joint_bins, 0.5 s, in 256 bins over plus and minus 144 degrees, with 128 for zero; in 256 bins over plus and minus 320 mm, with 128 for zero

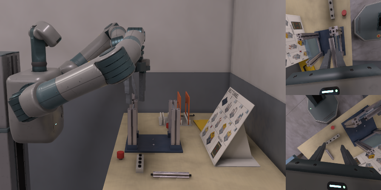R joints 115 30 -81 111 -61 101 -51, 473 -99 277, 0 0 -100, 68 73 0, 64. L joints 135 38 -104 131 111 -77 -2, 455 139 242, 26 -2 -97, -97 0 -26, 19. Torso joints 553. Base. Camera 519 -1511 580, -1 98 -20, 100 1 0

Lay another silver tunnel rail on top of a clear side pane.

128 128 128 128 128 128 128 127 127 128 128 129 127 128 129 1 128 128 128 128
